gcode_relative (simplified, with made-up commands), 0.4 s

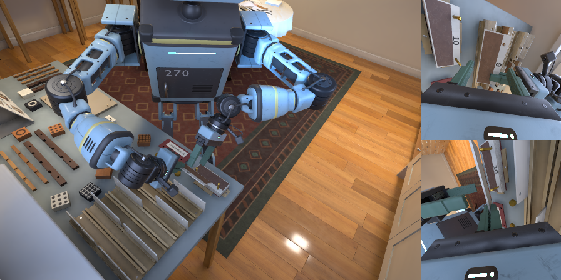R 486 -54 118, -54 54 -64, 45 -46 -77, 2. L 486 3 137, 45 -47 -76, 53 -55 65, 73. Base. Camera 993 -70 767, -69 14 -71, 12 99 8

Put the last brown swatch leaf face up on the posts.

T1 G91 G1 X0.2 Y0.5 Z0.3 A0.3 B0.3 C0.0 S0.3
T2 G91 G1 X0.8 Y-1.2 Z-2.0
